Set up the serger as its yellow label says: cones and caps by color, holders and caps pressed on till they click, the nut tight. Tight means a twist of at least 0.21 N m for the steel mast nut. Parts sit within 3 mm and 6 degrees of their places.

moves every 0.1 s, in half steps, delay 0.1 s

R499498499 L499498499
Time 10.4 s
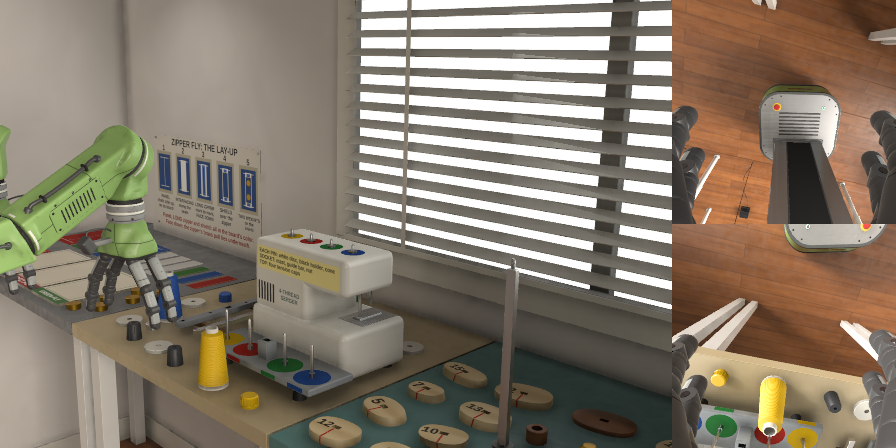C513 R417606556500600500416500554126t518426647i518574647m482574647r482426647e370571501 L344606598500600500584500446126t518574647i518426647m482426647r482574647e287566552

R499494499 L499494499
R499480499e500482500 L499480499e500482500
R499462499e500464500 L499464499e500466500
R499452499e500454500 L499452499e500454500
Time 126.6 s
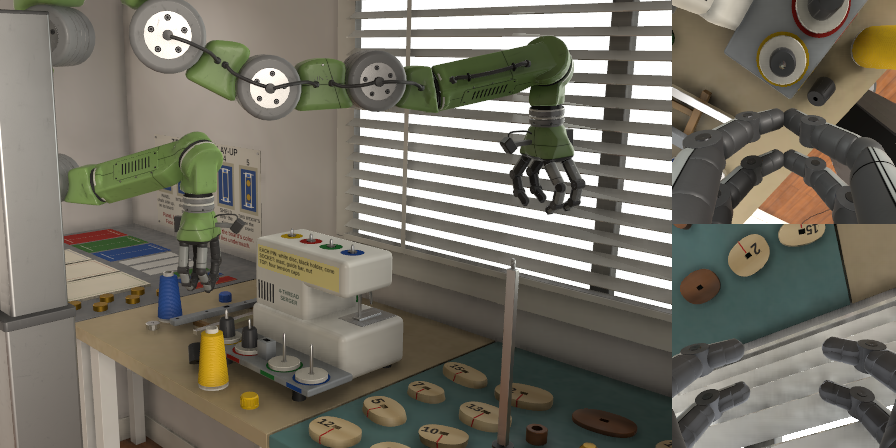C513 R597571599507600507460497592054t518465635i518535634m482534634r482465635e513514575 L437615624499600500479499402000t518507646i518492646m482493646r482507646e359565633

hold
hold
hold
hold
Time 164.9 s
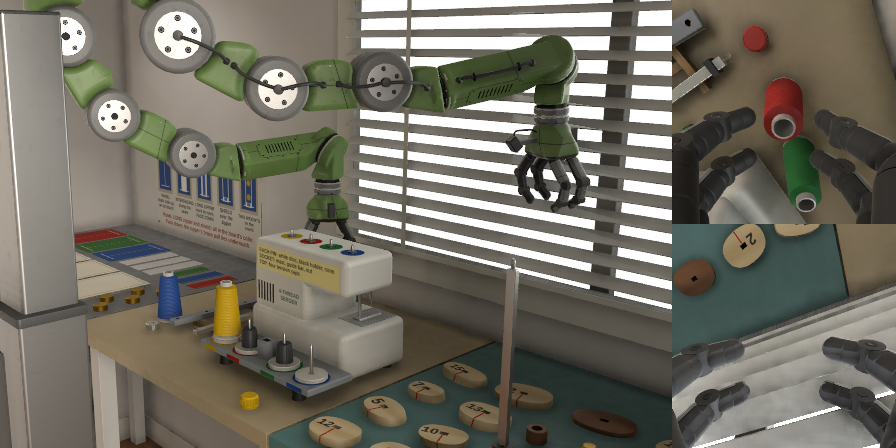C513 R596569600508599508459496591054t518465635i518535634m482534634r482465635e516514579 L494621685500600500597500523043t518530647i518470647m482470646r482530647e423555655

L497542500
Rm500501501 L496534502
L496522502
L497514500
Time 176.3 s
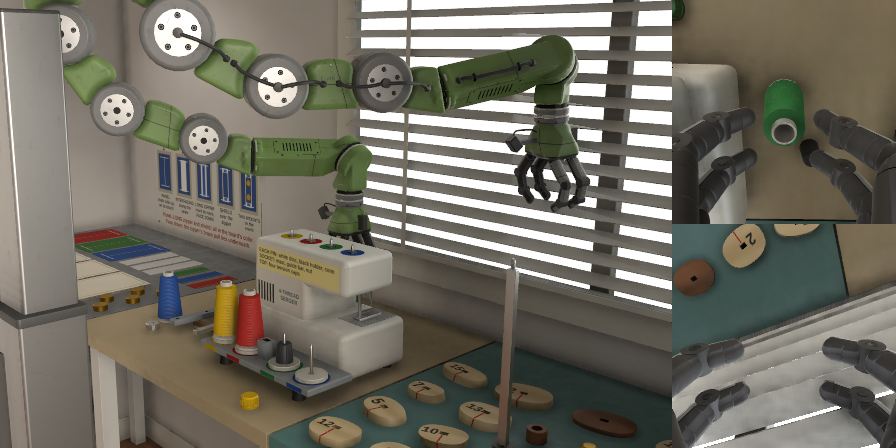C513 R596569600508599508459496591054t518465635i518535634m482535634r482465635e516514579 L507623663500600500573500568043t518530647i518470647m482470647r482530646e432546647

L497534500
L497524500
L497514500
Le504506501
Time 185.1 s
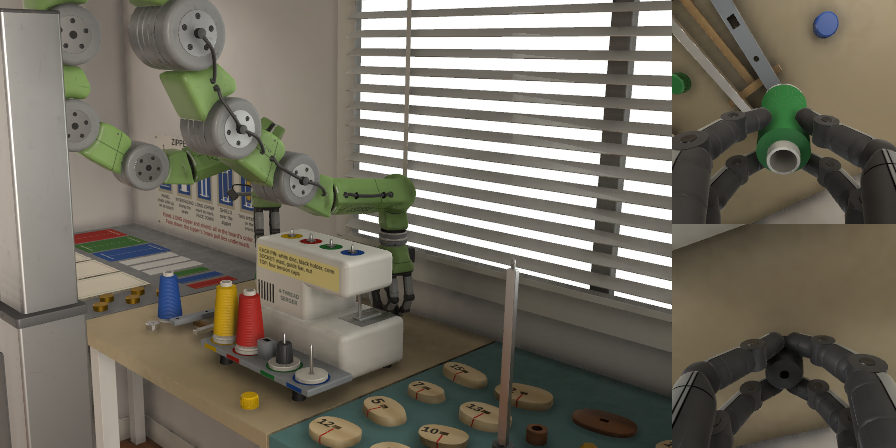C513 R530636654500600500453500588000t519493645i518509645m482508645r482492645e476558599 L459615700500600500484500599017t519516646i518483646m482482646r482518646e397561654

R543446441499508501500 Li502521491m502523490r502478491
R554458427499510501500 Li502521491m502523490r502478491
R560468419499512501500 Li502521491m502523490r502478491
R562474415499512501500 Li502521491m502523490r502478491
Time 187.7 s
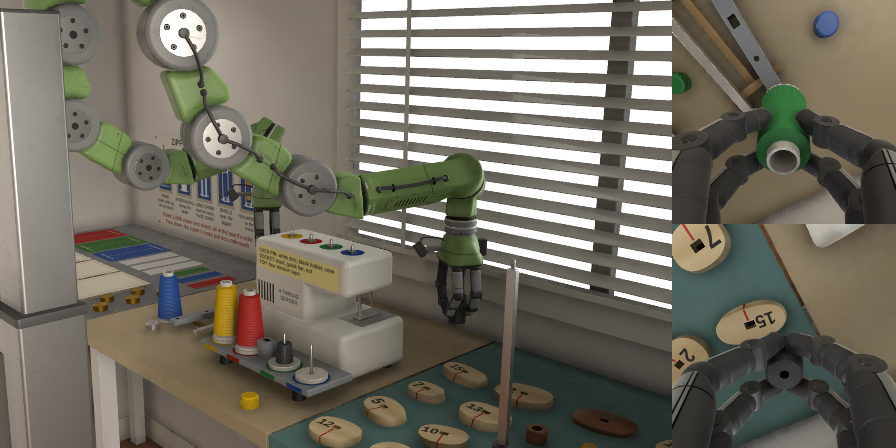C513 R558622608501600500473500596000t519493645i518509645m482508645r482492645e485558580 L459615700499600500484500599017t518516646i518483646m482482646r482518646e397561654

Li502521491m502523490r502478491 B476492500
Li502521491m502523490r502478491 B464487499
Li502521491m502523490r502478491 B454484499
Li502521491m502523490r502478490 B447481499
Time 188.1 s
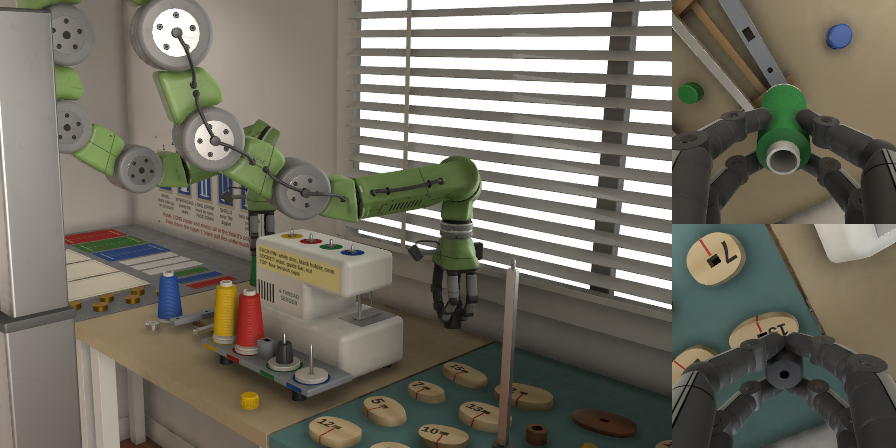C513 R553622598501600499473501596000t519493645i518509645m482508645r482492645e477558566 L454615690499600499484501599017t518516646i518483646m482482646r482518646e390561640

Li502521491m502523490r502478490 B442480500
Li502521491m502523490r502478491 B441479500
Li502521491m502523490r502478491 B443480499
Li502521491m502523490r502478491 B447482499
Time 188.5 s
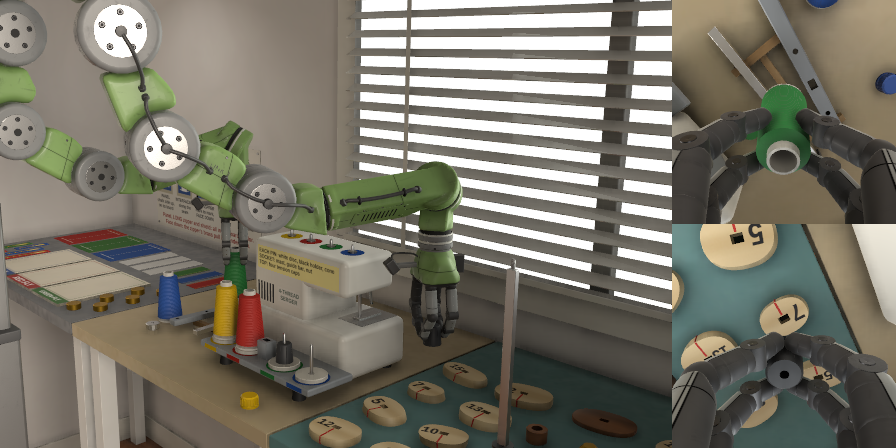C513 R540622572501600500473500596000t519493645i518509645m482508645r482492645e466558542 L441614664500600500484500599017t518516646i518483646m482482646r482518646e378561617

Li502521491m502523490r502478490 B454484499
Li502521491m502523490r502478490 B463487500
Li502521491m502523490r502478491 B473491500
Li502521491m502523490r502478491 B486495500
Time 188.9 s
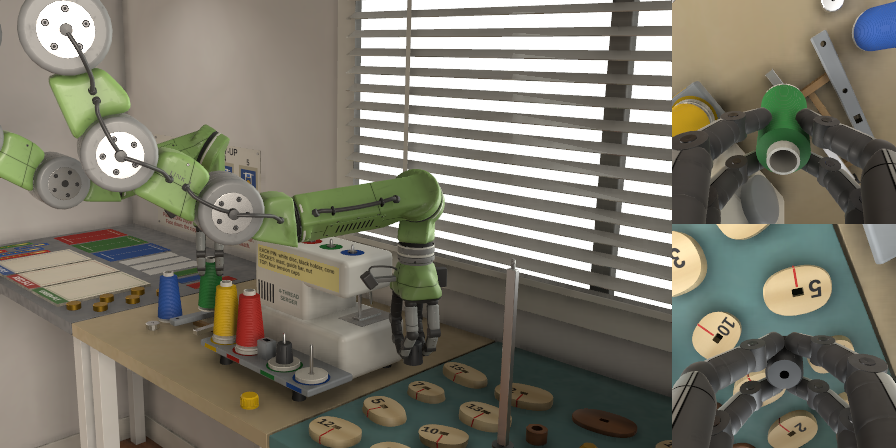C513 R531622554501600500473500596000t519493645i518509645m482508645r482492645e458558527 L432614647500600500484500599017t518516646i518483646m482482646r482518646e370561601

Li502521491m502523490r502478491
Li502521491m502523490r502478490
L503504506i502521491m502523490r502478490
Li502521491m502523490r502478491
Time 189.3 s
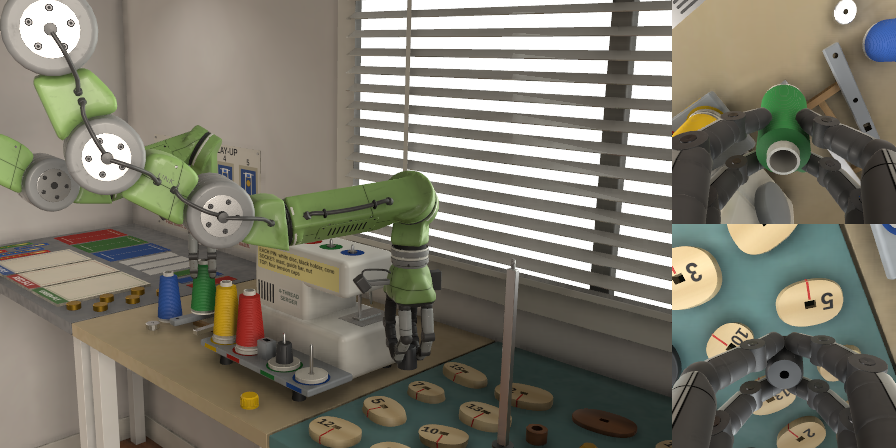C513 R530622553501600500473500596000t519493645i518509645m482508645r482492645e457558526 L432615646499600500484500599017t518516646i518483646m482482646r482518646e370561600

Li502521491m502523490r502478491
Li502521491m502523490r502478491
Li502521491m502523490r502478490
Li502521491m502523490r502478490
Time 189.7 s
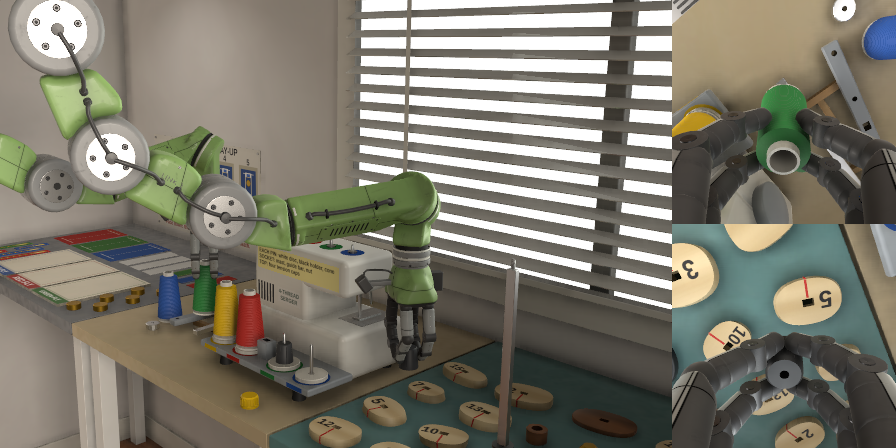C513 R530622553501600500473500596000t519493645i518509645m482508645r482492645e457558525 L431614645500600500484500599017t518516646i518483646m482482646r482518646e369561600

Li502521491m502523490r502478491
Li502521491m502523490r502478491
R492496503500498500500 Li502521491m502523490r502478491
R476492505500494500500 Li502521491m502523490r502478491
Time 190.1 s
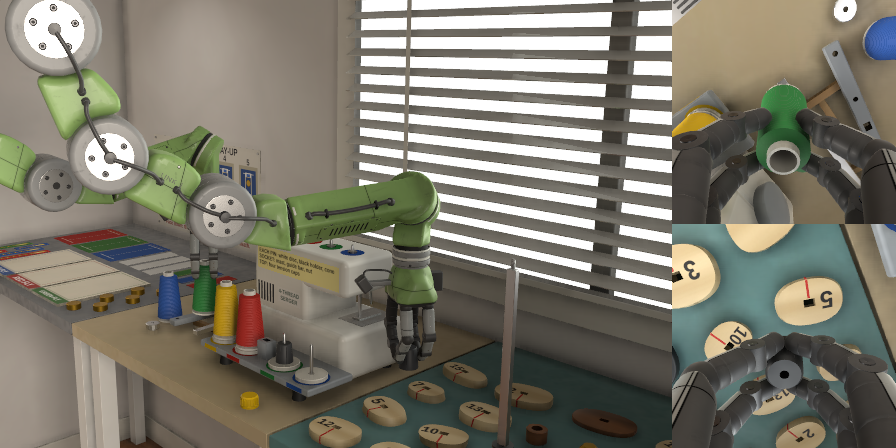C513 R530622553500600500473500596000t519493645i518509645m482508645r482492645e457558525 L432615645499600500484500599017t518516646i518483646m482482646r482518646e370561600

R459488511500490500500 Li502521491m502523490r502478490
R445484520500484500500 Li502521491m502523490r502478490
R431480529500478500500 Li502521491m502523490r502478491
R419480536500474500500 Li502521491m502523490r502478491
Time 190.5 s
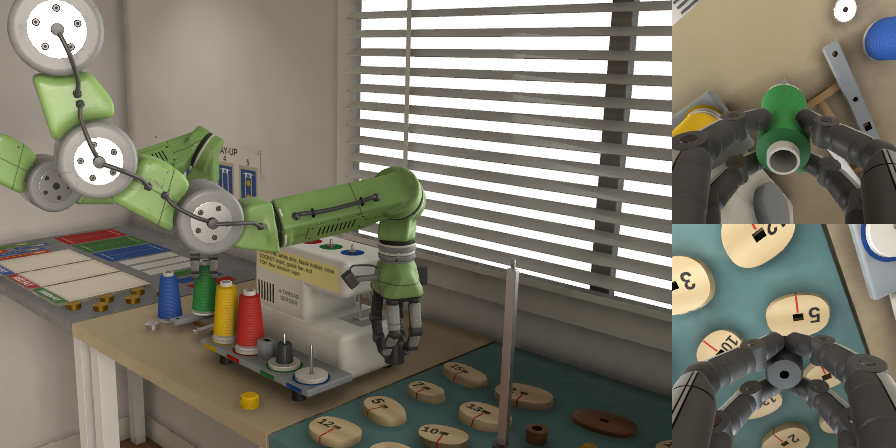C513 R521619556501600500464500593000t519493645i518509645m482508645r482492645e448561525 L431615645500600500484500599017t518516646i518483646m482482646r482518646e370561600

R412478543499472501500 Li502521491m502523490r502478491
R411478545500472503500 Li502521491m502523489r502478490
R416484545500474503500 Li502521491m502523489r502478490
R426490543500476503500 Li502521491m502523489r502478490
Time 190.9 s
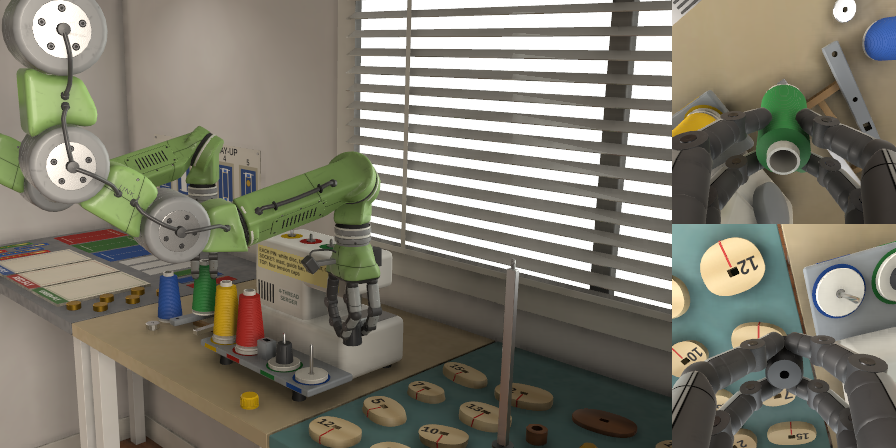C513 R503615566501600500446500584000t519493645i518509645m482508645r482492645e436564525 L431615645499600500484500599017t518516646i518483646m482482646r482518646e370561600

R442498535500478503500 Li502521491m502523490r502478490
R455510527500482500500 Li502521491m502523490r502478490
R469516518500486500500 Li502521491m502523490r502478491
R482514510501492501500 Li502521491m502523490r502478491
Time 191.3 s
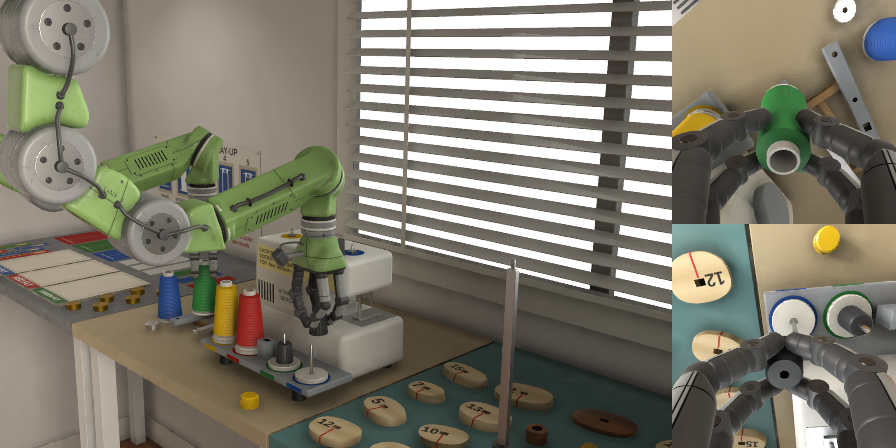C513 R491616573501600499434501575000t519493645i518509645m482508645r482492645e431565525 L431615645500600500484500599017t518516646i518483646m482481646r482518646e370561600

R492508503501496501500 Li502521491m502523490r502478490
Li502521491m502523490r502478490
Li502521491m502523490r502478490
Li502521491m502523490r502478491
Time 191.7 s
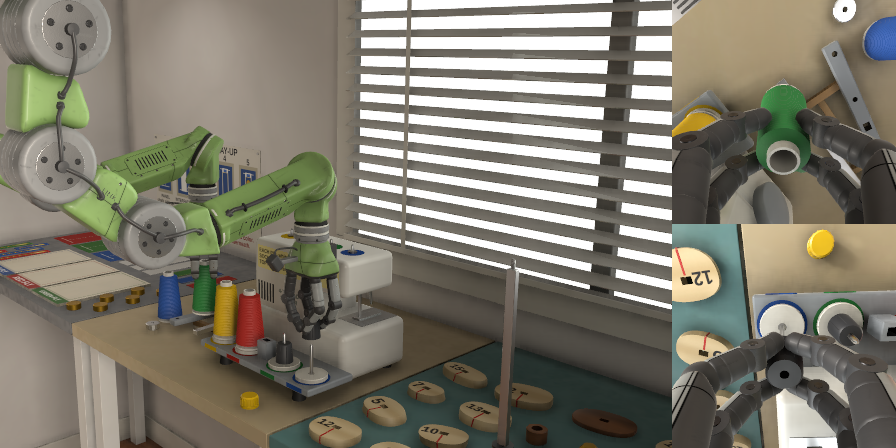C513 R490618574500600500431500573000t519493645i518509645m482508645r482492645e431566525 L431615645500600500484500599017t518516646i518483646m482481646r482518646e370561600

Li502521491m502523490r502478491
Li502521491m502523490r502478490
Li502521491m502523490r502478490
R499500499 Li502521491m502523490r502478490
Li502521491m502523490r502478490
Li502521491m502523490r502478490
Li502521491m502523490r502478490
Li502521491m502523490r502478490
Li502521491m502523490r502478490
R498502496 Li502521491m502523490r502478490
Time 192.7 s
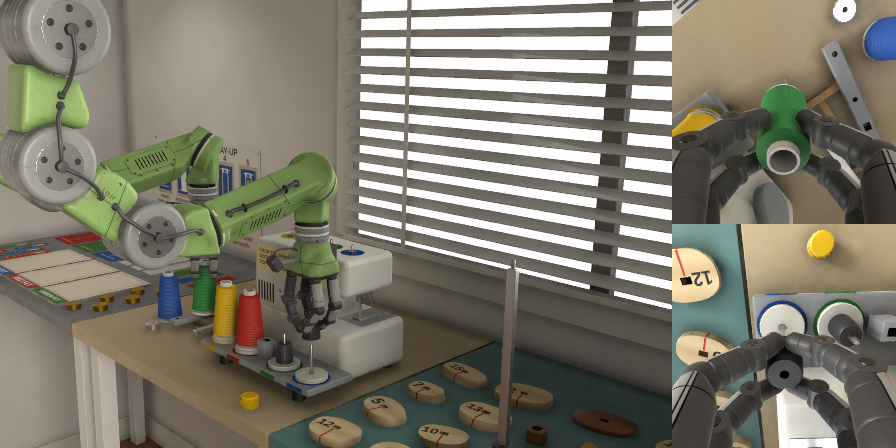C513 R490618574500600500431500573000t519493645i518509645m482508645r482492645e431566525 L431615645500600500484500599017t518516646i518483646m482481646r482518646e370561600

R500506494 Li502521491m502523490r502478490
R498510496 Li502521491m502523490r502478490
R498512496 Li502521491m502523490r502478490
R497518497 Li502521491m502523490r502478490
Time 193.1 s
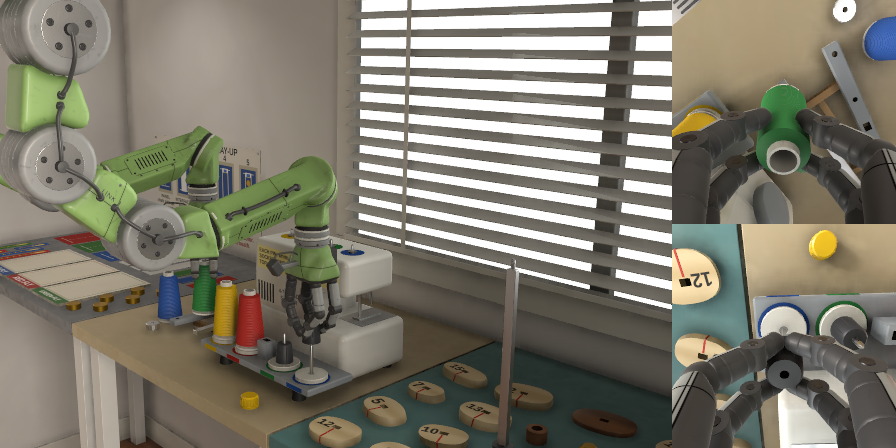C513 R490620573500600500431500573000t519493645i518509645m482508645r482492645e430567524 L431615645500600500484500599017t518516646i518483646m482481646r482518646e370561600

R499526499 Li502521491m502523490r502478490
R499528499 Li502521491m502523490r502478490
R499526499 Li502521491m502523490r502478490
R499526499 Li502521491m502523490r502478490
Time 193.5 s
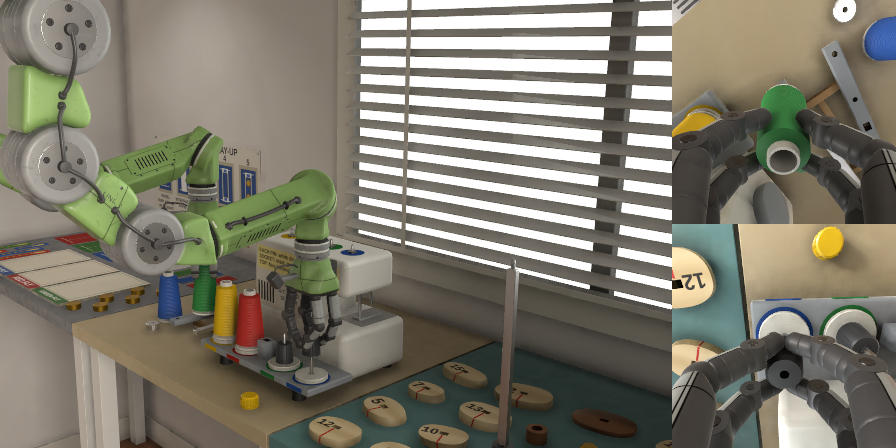C513 R490626573500600500431500573000t519493645i518509645m482508645r482492645e430568524 L431615645500600500484500599017t518516646i518483646m482481646r482518646e370561600

R499528499 Li502521491m502523490r502478490
R499526499 Li502521491m502523490r502478490
R497526497 Li502521491m502523490r502478490
R499526499 Li502521491m502523490r502478490
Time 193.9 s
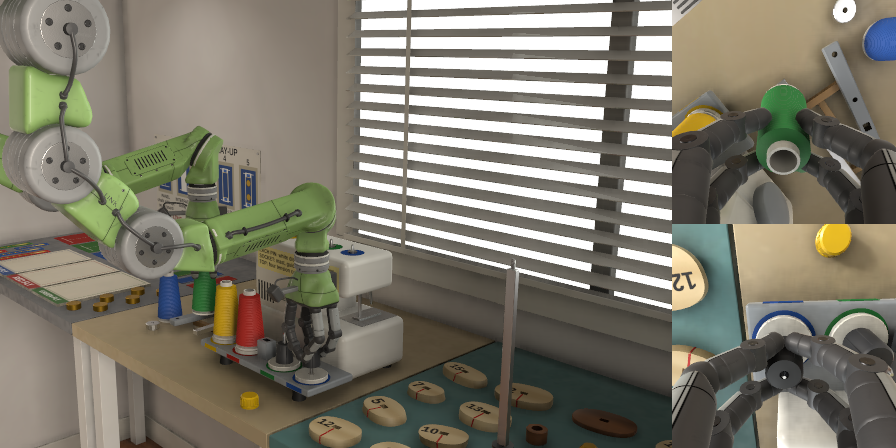C513 R490631573500600500431500573000t519493645i518509645m482507645r482492645e430569524 L431615645500600500484500599017t518516646i518483646m482481646r482518646e370561600

R497526497 Li502521491m502523490r502478490
R498530496 Li502521491m502523490r502478490
R498534496 Li502521491m502523490r502478490
R498528496 Li502521491m502523490r502478490
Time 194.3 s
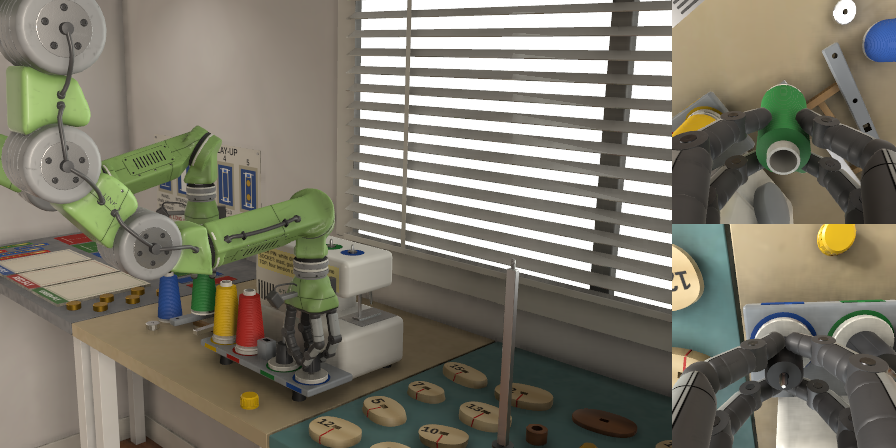C513 R490634573500600500431500573000t519494645i518509645m482507645r482492645e430570524 L431615645500600500484500599017t518516646i518483646m482481646r482518646e370561600

R497516497 Li502521491m502523490r502478490
R498514496 Li502521491m502523490r502478490
Li502521491m502523490r502478490
Li502521491m502523490r502478490
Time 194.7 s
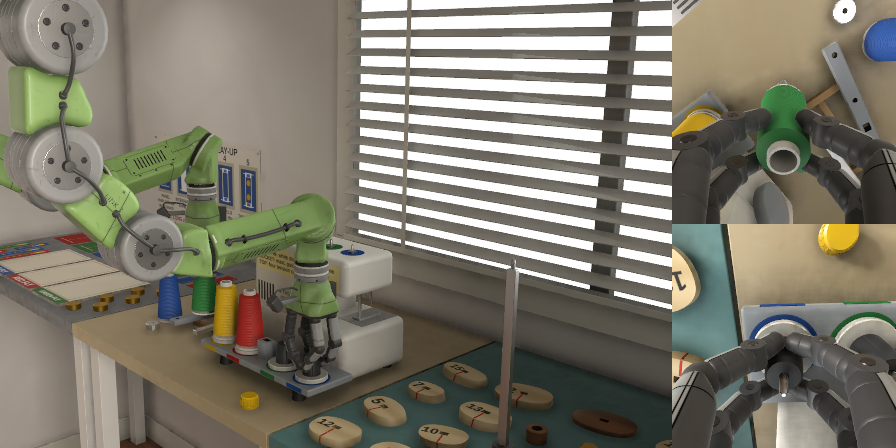C513 R490635573500600501431500573000t519494645i518509645m482507644r482492645e430570524 L431615645500600500484500599017t518516646i518483646m482481646r482518646e370561600

Li502521491m502523490r502478490
Ri500489495r500512495 L501496499i502521491m502523490r502478490
R499508499t499501499i500494497m500495498r500506497 L506486494i502521491m502523490r502478490
R499504499t499491501i500505500m500507501r500494500 L512472490i502521491m502523490r502478490
R499500499t499485502i500513502m500515502r500486502 L521454484i502521491m502523490r502478490
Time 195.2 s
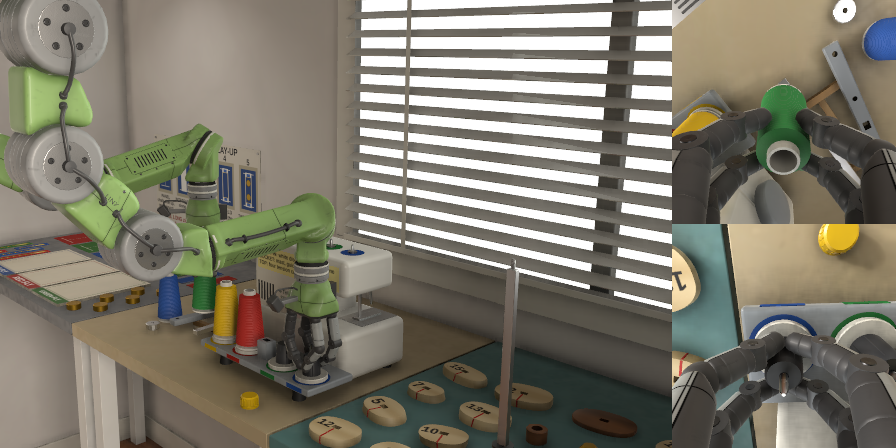C513 R490635573500600500432500573001t519492645i518509645m482507644r482491645e430570524 L432612644500600500484500599017t518516646i518483646m482481646r482518646e371560600

R499498499t499484502i500514502m500516502r500485502 L525440477i502521491m502523490r502478490
R499494499t500489501i500513502m500514502r500487502 L532426467501498501500i502521491m502523490r502478490
R497490497t500496500i500505500m500506500r500495500 L539418459i502521491m502523490r502478490
R497484497i500501500m500501500r500499500 L545420449i502521491m502523490r502478490
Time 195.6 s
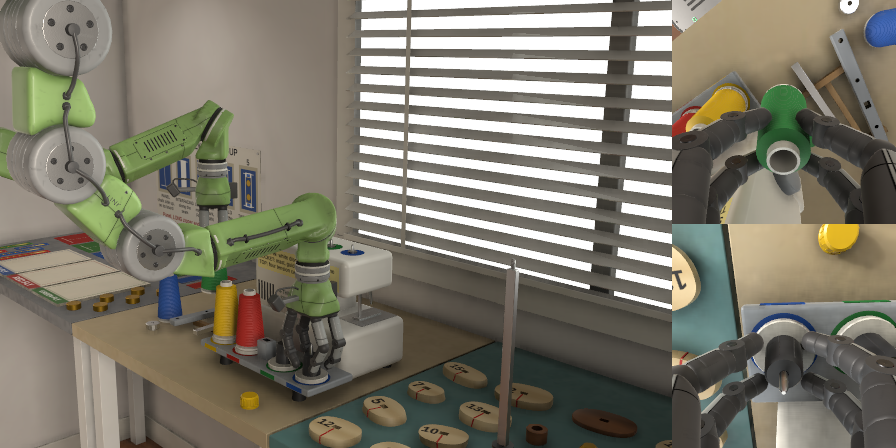C513 R490634573500600500431500573031t519476647i518524647m482524647r482477647e430570524 L440597638499600501483499599017t518516646i518483646m482481646r482518646e376553599

R497478497t500501500 L551428441i502521491m502523490r502478490
R498468496e503498503 L558442433500498500500i502521491m502523490r502478490e541452486
R504454493500502500500e503502503 L562456426i502521491m502523490r502478490e541452481
R512438484500506500500e506500503 L562476421500498500500i502521491m502523490r502478490e540466478
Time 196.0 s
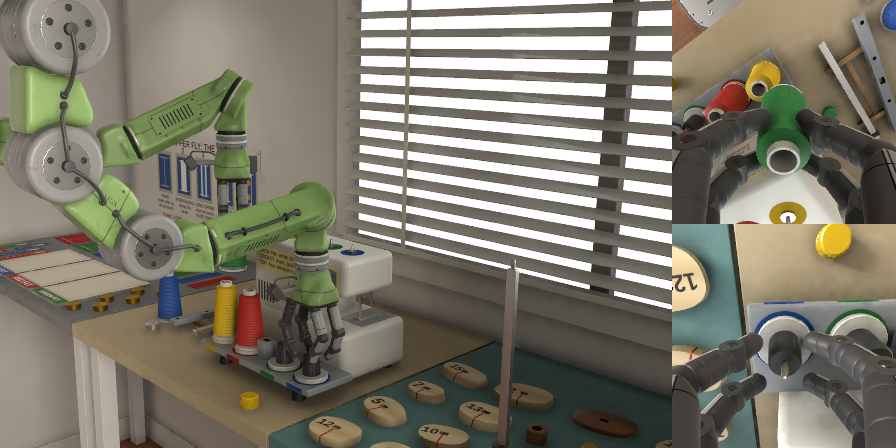C513 R490627573500600500432500573030t519477647i518523646m482523646r482477646e430570524 L452584624499600501482499598017t518516646i518483646m482481646r482518646e384543596

R520430473500508500500 L561492418499498499500i502521491m502523490r502478490e543486475
R531424458500512500500e510486498 L561506415499496499500i502521491m502523490r502478490e543500475
R541422448500516500500 L559516415500496497500i502521491m502523490r502478490e543508472
R545426441499518501500e521482501 L553530418i502521491m502523490r502478490e537514472
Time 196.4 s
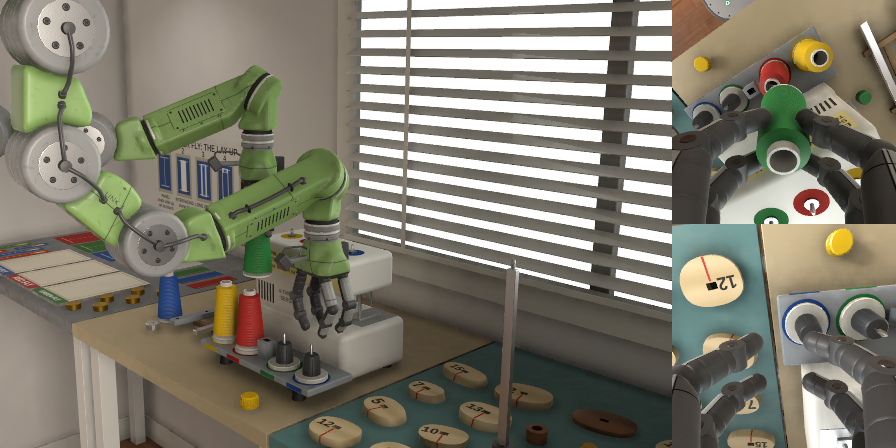C513 R497611564501600501439500579030t519477647i518523646m482523646r482477646e433567523 L466585606498600501480499598017t518516646i518483646m482481646r482518646e394542590

R548428438499520501500 L549540422498498496500i502521491m502523490r502478490e532516472
R549432436499520501500 L536550433497496497500i502521491m502523490r502478490
R551432435497518500500 L527548446i502521491m502523490r502478490
R551436435497518500500 L516546463i502521491m502523490r502478490
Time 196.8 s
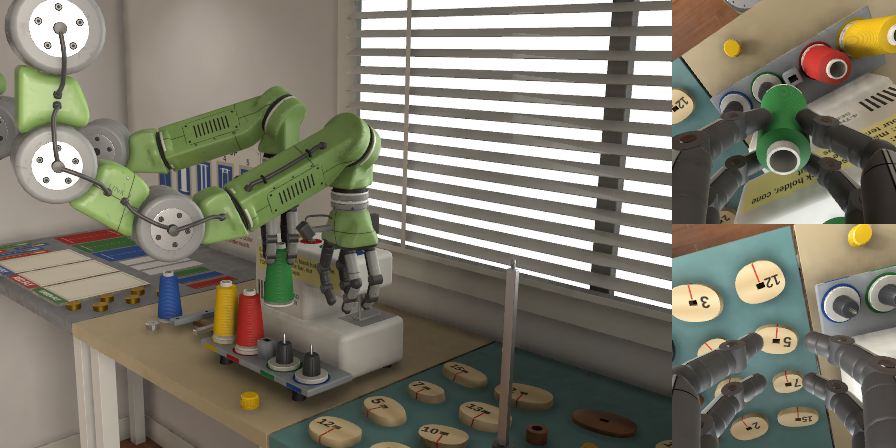C513 R508596550500600501451499587030t519477647i518523646m482523646r482477646e441559521 L476595591499600500478499598017t518516646i518483646m482481646r482518646e400545584

R551436435499520501500 L509538476500498497500i502521491m502523490r502478490
R549438434500520500500 L502528486i502521491m502523490r502478490
R549438431499520499500 L498516493i502521491m502523490r502478490
R549438431499520499500 L497506497i502521491m502523490r502478490
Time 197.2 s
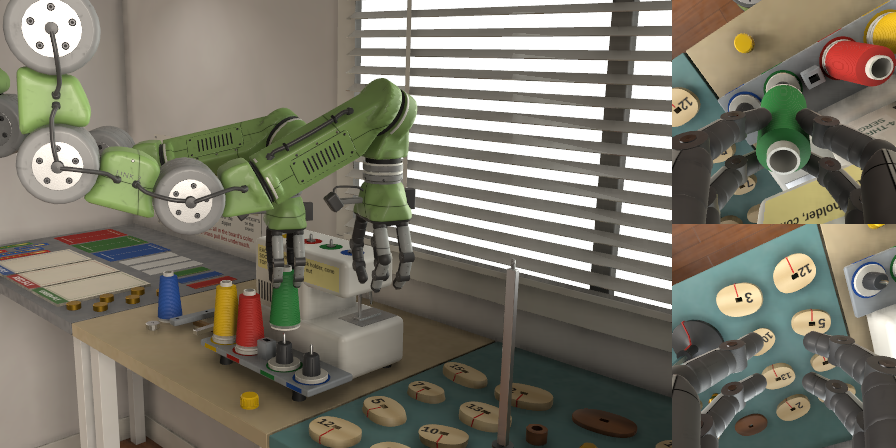C513 R520583536500600501464499593030t519477647i518523646m482523646r482477646e450548518 L478602587500600501477499597017t518516646i518483646m482481646r482518646e401547582

R551436432499520499500 Li502521491m502523490r502478490
R551438432499518499500 Li502521491m502523490r502478490
R551440432499518499500 Li502521491m502523490r502478490
R549440434499520499500 Li502521491m502523490r502478490
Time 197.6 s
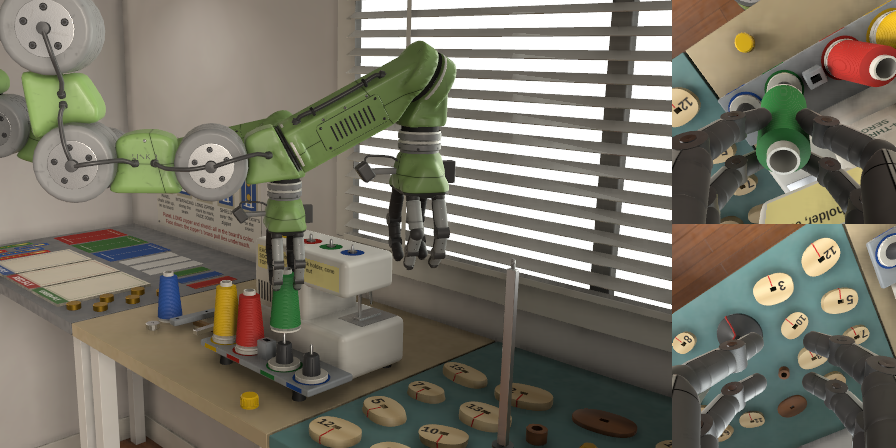C513 R532570521500600500478500598030t519477647i518523646m482523646r482477646e460535513 L477602586500600500477500597017t518516646i518483646m482481646r482518646e400547582

R546442437499520499500 L497498500i502521491m502523490r502478490
R541446442500516500500 Li502521491m502523490r502478490
R537454450500514500500 Li502521491m502523490r502478490
R527462460499512499500 Li502521491m502523490r502478490
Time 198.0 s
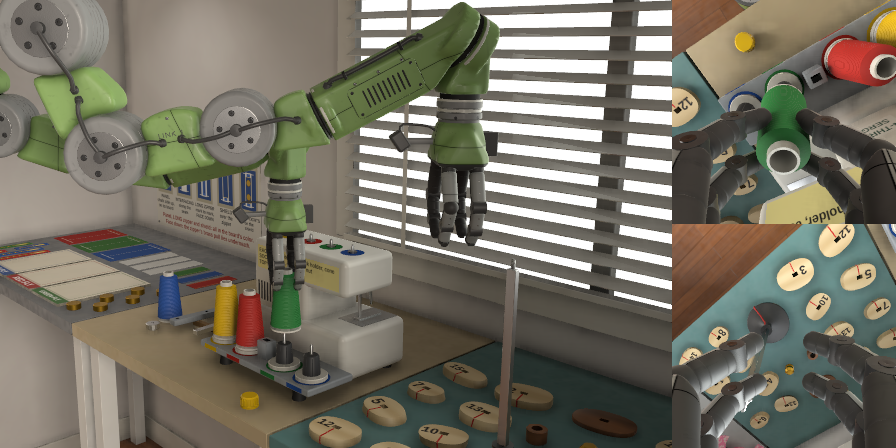C513 R542559508499600500491500600030t519477647i518523646m482523646r482477646e470524508 L478602586500600500477500597017t518516646i518483646m482481646r482518646e400547582

R519470468499508499500 Li502521491m502523490r502478490
R511478480500506497500 Li502521491m502523490r502478490
R505486489500504497500 Li502521491m502523490r502478490
Li502521491m502523490r502478490
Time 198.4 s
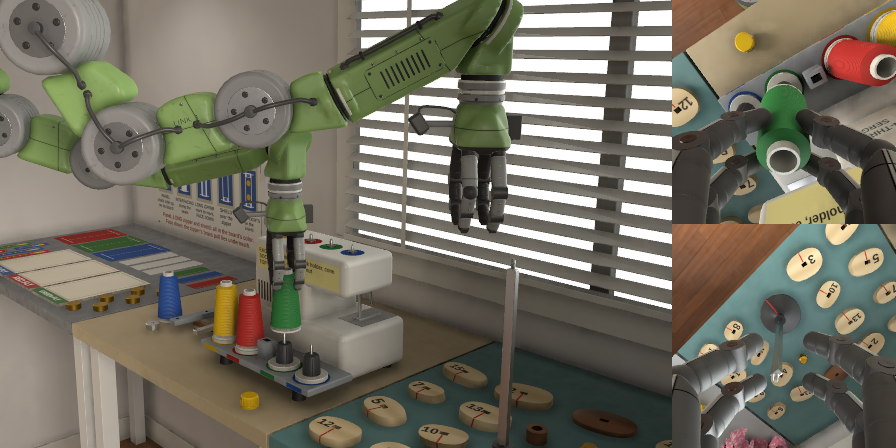C513 R546555503500600500496500600030t519477647i518523646m482523646r482477646e474520505 L478602586500600500477500597017t518516646i518483646m482481646r482518646e400547582

Li502521491m502523490r502478490
Re493462502 Li502521491m502523490r502478490
Li502521491m502523490r502478490
Re493460502 Li502521491m502523490r502478490
R496496499 Li502521491m502523490r502478490
Li502521491m502523490r502478490
L494496500i502521491m502523490r502478490
Li502521491m502523490r502478490
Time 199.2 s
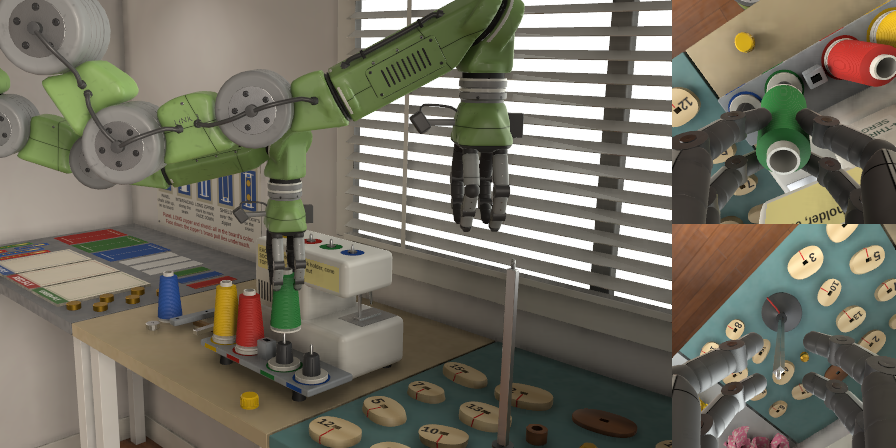C513 R546555503500600500496500600030t519477647i518523646m482523646r482477646e474520505 L478602586500600500477500597017t518516646i518483646m482481646r482518646e400547582

L496498502i502521491m502523490r502478490
Li502521491m502523490r502478490
Li502521491m502523490r502478490
L494498500i502521491m502523490r502478490
L493500502i502521491m502523490r502478490
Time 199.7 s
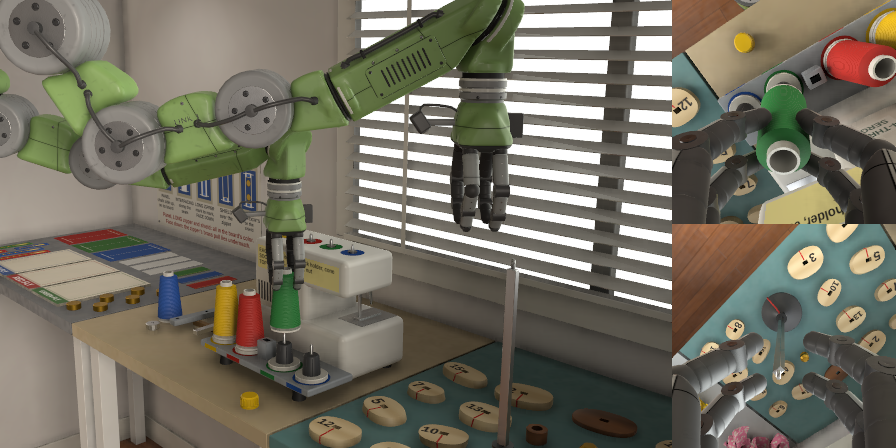C513 R546555503500600500496500600030t519477647i518523646m482523646r482477646e474520505 L477602587500600500477500597017t518516646i518483646m482481646r482518646e400548582

L493500502i502521491m502523490r502478490
L493502502i502521491m502523490r502478490
L493506502i502521491m502523490r502478490
L494510500i502521491m502523490r502478490
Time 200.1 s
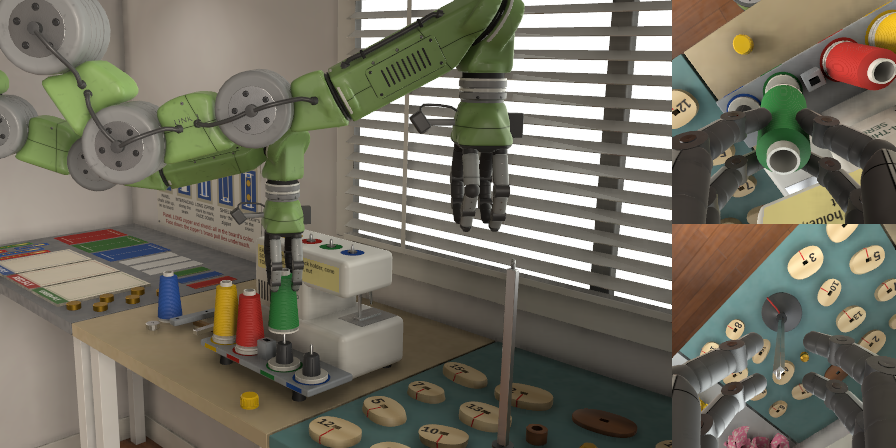C513 R546555503500600500496500600030t519477647i518523646m482523646r482477646e474520505 L476603587500600500477500597017t518516646i518483646m482481646r482518646e399548582

L497516500i502521491m502523490r502478490
L497522500499500499500i502521491m502523490r502478490
L496524502i502521491m502523490r502478490
L494526500i502521491m502523490r502478490
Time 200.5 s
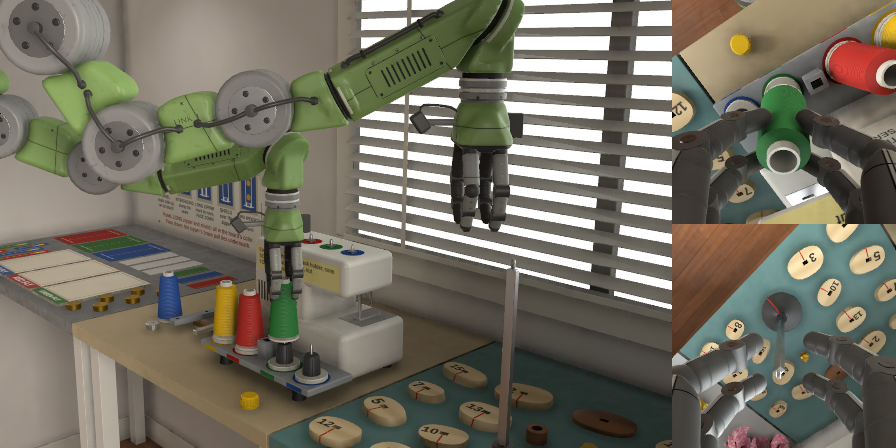C513 R546555503500600500496500600030t519477647i518523646m482523646r482477646e474520505 L476608587500600500477500597017t518516646i518483646m482481646r482518646e399550583

L497524500i502521491m502523490r502478490
L496526499500500500500i502521491m502523490r502478490
L497524500i502521491m502523490r502478490
L496522499i502521491m502523490r502478490
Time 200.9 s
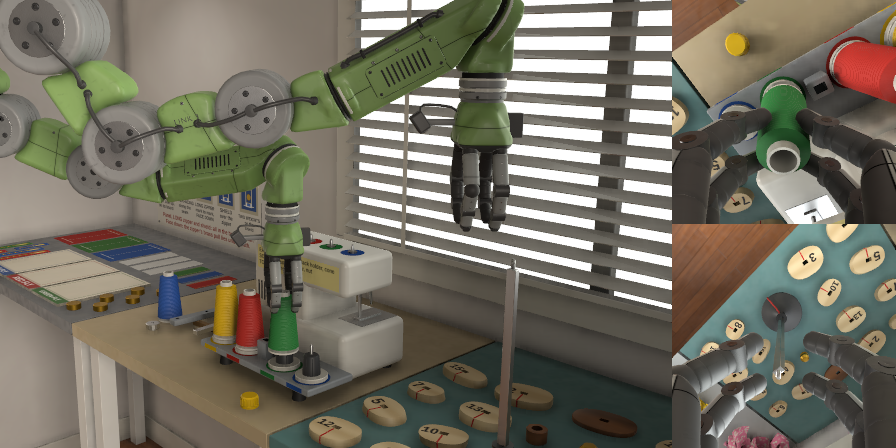C513 R546555503500600500496500600030t519477647i518523646m482523646r482477646e474520505 L476614587500600500477500597017t518516646i518483646m482481646r482518646e399552582

L497516500i502521491m502523490r502478490
L496512502i502521491m502523490r502478490
L496508502i502521491m502523490r502478490
L494506500i502521491m502523490r502478490
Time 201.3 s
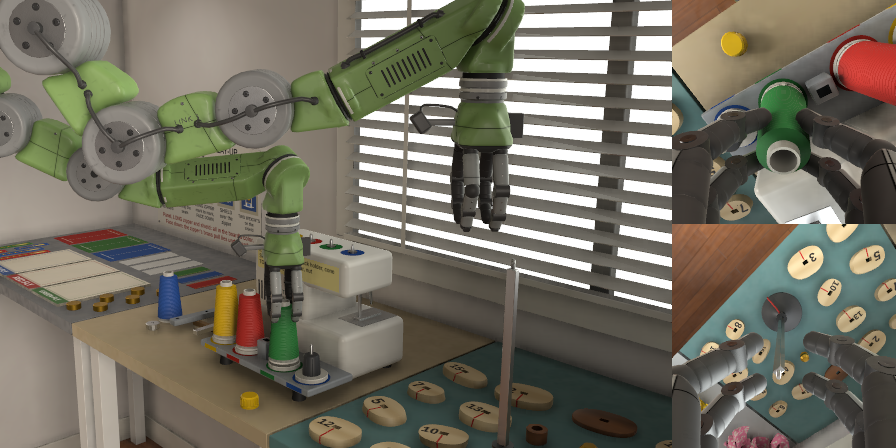C513 R546555503500600500496500600030t519477647i518523646m482523646r482477646e474520505 L477617587500600500477500597017t518516646i518483646m482481646r482518646e399553583

Li502521491m502523490r502478490
Li502521491m502523490r502478490
Li502521491m502523490r502478491
Li502521491m502523490r502478491
Li502521491m502523490r502478490
Lt499493497i501511496m501512496r501489496
L497496500t501500500i500501500m500501500r500499500
Lt500501500i500499500m500499500r500501500
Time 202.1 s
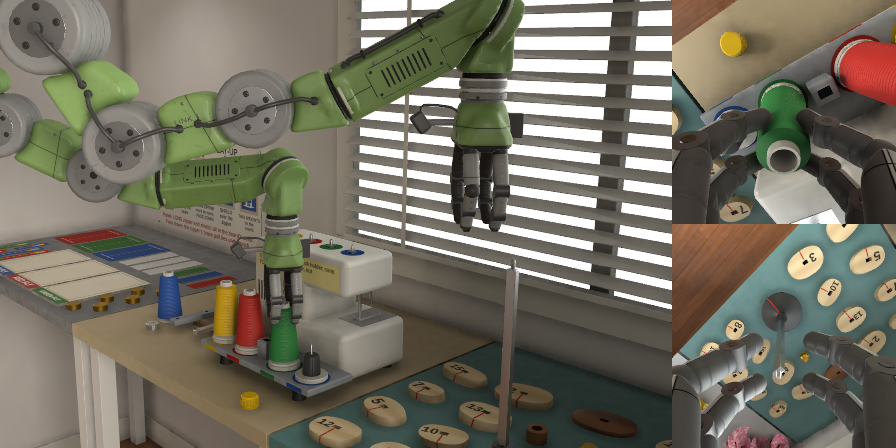C513 R546555503500600500496500600030t519477647i518523646m482523646r482477646e474520505 L476618587500600500477500597019t519517646i518482646m482481646r482518646e398553582

L497494500t500501500i500498500m500499500r500501500
Lt499502500i500498500m500498500r500502500
Lt499502500i500498500m500498500r500502500
L497492500t500510500i500491500m500491500r500509500
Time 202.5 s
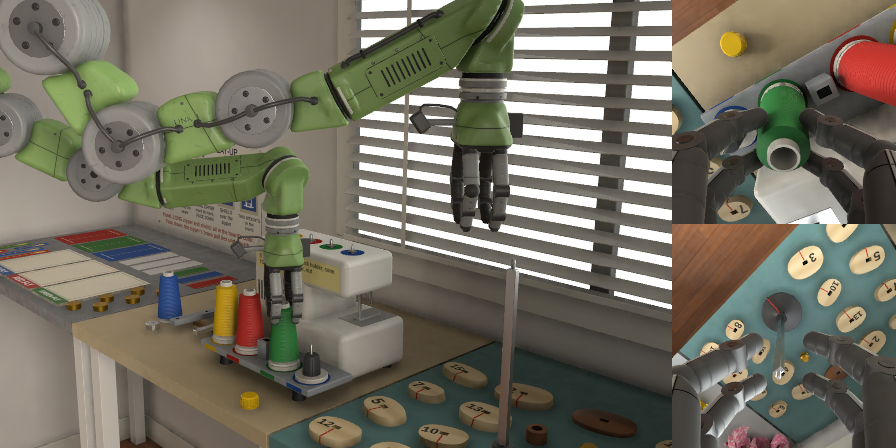C513 R546555503500600500496500600030t519477647i518523646m482523646r482477646e474520505 L476617587500600500477500597024t518519647i518479647m482478647r482521646e399553582

L496484499t500511500i500490500m500489500r500510500
L493472502t500508500i500493500m500492500r500507500
L492458506m500498500
L482448516
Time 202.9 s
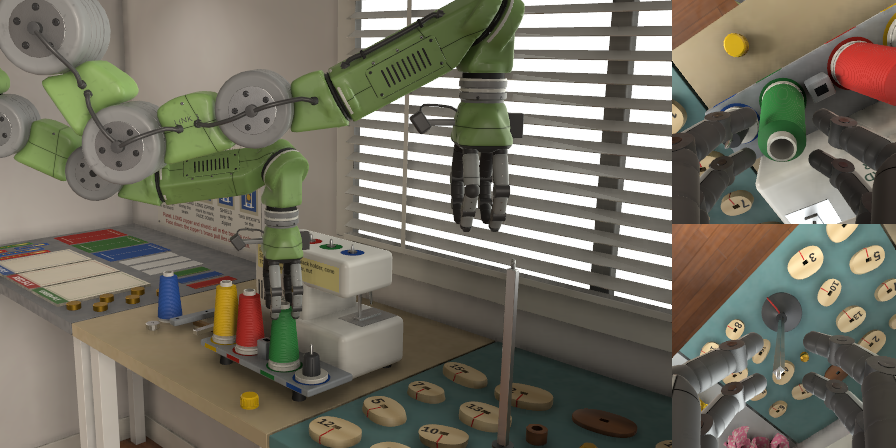C513 R546555503500600500496500600030t519477647i518523646m482523646r482477646e474520505 L476612587500600500477500597042t518529647i518471647m482469647r482529646e398552583

L467444532499502499500
L449450551500504500500
L437462567500506500500
L430474577499508501500
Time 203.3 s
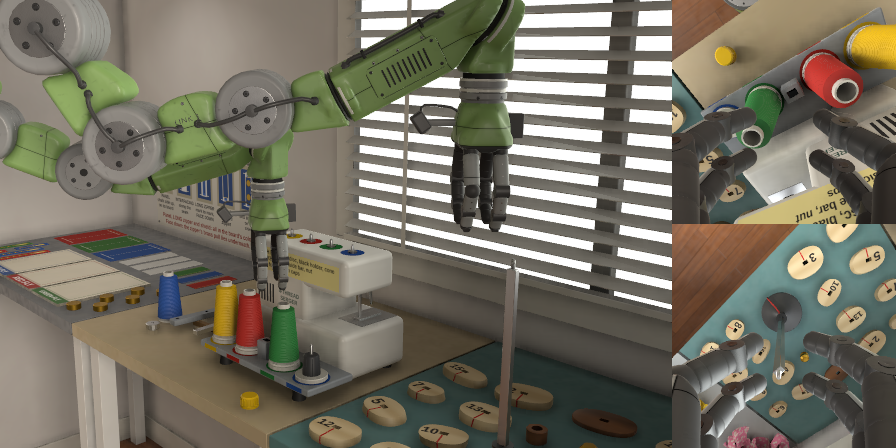C513 R546555503500600500496500600030t519477647i518523646m482523646r482477646e474520505 L467601597502600499480501598042t518529647i518471647m482470647r482529646e390553586

L426484581500506503500
L426492584501506501500
L427500585501506501500
L429504587501506501500
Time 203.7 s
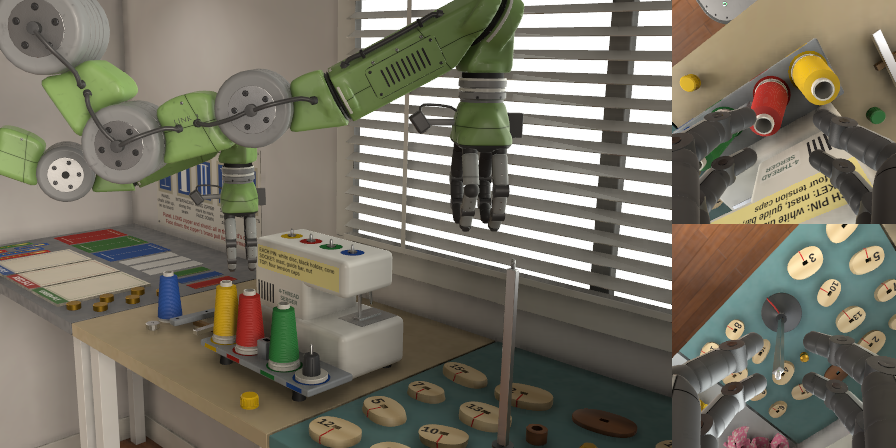C513 R546555503500600500496500600030t519477647i518523646m482523646r482477646e474520505 L451599615502600499484501599042t518529647i518471647m482470647r482529646e379555592

R497498500 L429504587500506503500
L430506585500508503500
L432510587501508501500
L432510587501506501500
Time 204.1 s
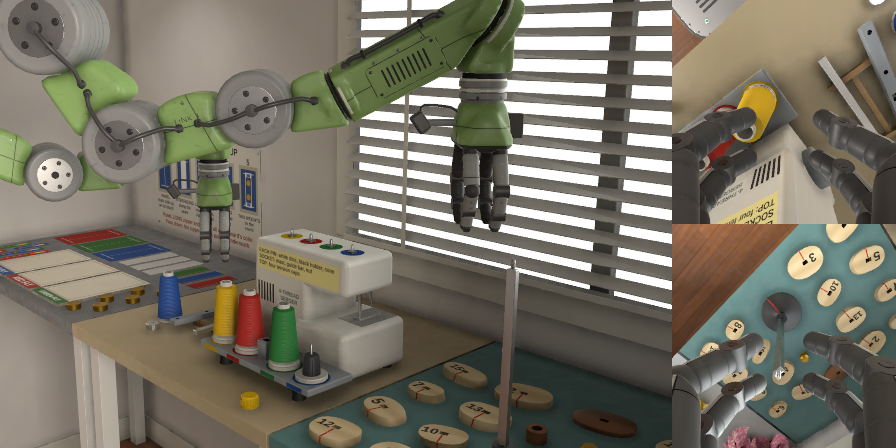C513 R546555503500600500496500600030t519477647i518523646m482523646r482477646e474520505 L437601634501600499490501599042t518529647i518471647m482470647r482529646e371556597

L433512585501506501500
L433514585501506501500e481496526
L433516585501506501500e484496529
L436518585503506500500e487498531
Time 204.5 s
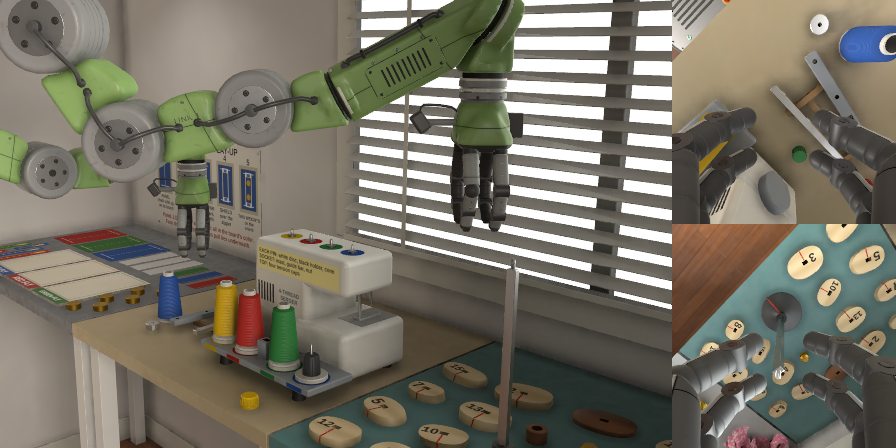C513 R546554503500600500496500600030t519477647i518523646m482523646r482477646e474520505 L423604653500600499494501600042t518529647i518471647m482470647r482529646e366555602

L437524584503506500500e488502533
L441524579501506501500e491500533
L448528566501506501500e492500531
L459530552501506499500
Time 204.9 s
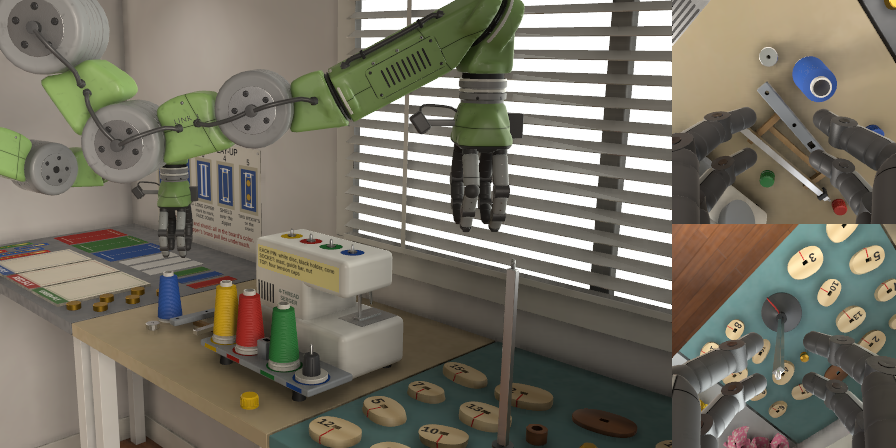C513 R546555503500600500496500600030t519477647i518523646m482523646r482477646e474520505 L410610670500600499499501600042t518529647i518471647m482470647r482529646e364555609

L470530538501506499500
L478526526
L486518515501502501500
L492510506
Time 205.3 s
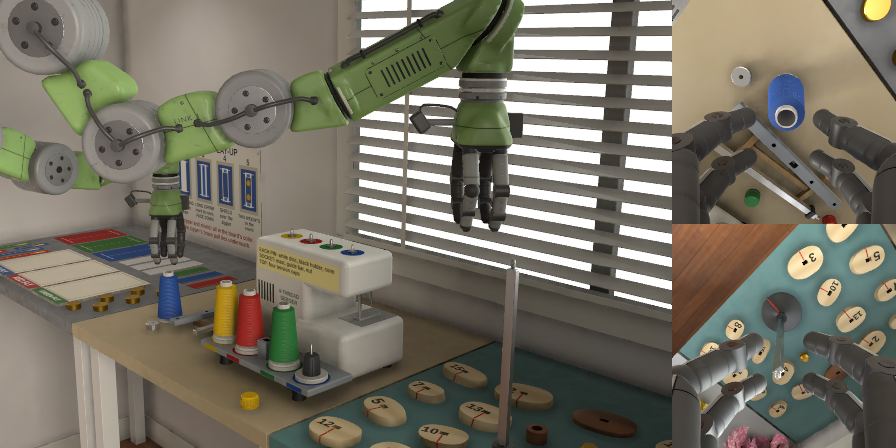C513 R546555503500600500496500600030t519477647i518523646m482523646r482477646e474520505 L406616676500600499502501600042t518529647i518471647m482470647r482529646e363556612

hold
L497500500
hold
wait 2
L497510497501500499500
